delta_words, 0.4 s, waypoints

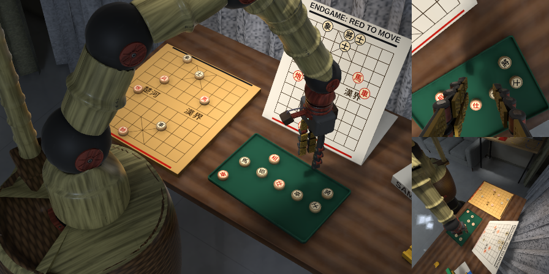R 226 1331 1118, 0 100 1, 34 1 -94, 40. Base. Camera 1449, -2 75 67, 100 3 0

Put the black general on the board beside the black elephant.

R right 46 down 55 near 44 ccw 2 B500500500
